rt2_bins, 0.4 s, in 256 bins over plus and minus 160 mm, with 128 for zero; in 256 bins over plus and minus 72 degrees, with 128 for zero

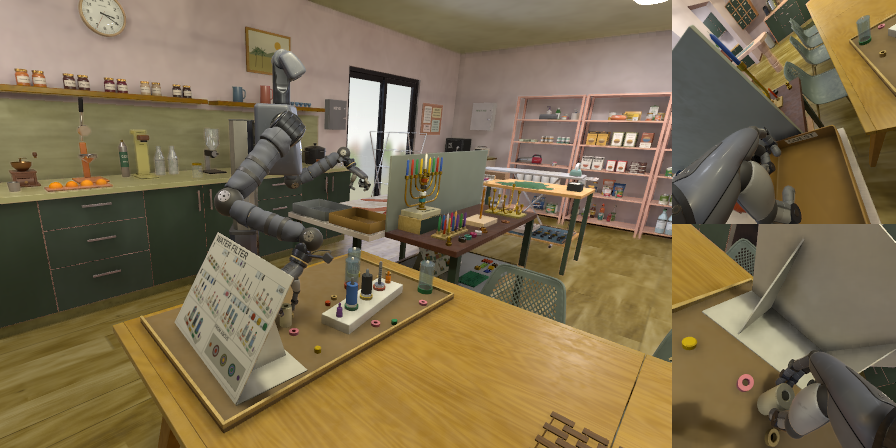R 59 -579 826, -1 0 -100, -82 -57 1, 30, tips 15 22 125, 24 67 125, 6 68 125, -10 40 66, -21 40 59. L 460 320 1018, 0 0 -100, -86 51 0, 28, tips 16 -17 107, 16 -77 108, 6 -44 74, -10 -41 66, -21 -39 59. Base. Camera 55 -1550 1361, 14 95 -27, 99 -14 3

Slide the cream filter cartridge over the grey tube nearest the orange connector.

0 134 131 157 128 128 132 219 128 131 127 128 124 127 128 126 127 128 128 125 129 129 125 128 128 128 128 128 128 180 128 128 128 128 128 128 128 128 128 128 128 128 128 128 128 128 128 128
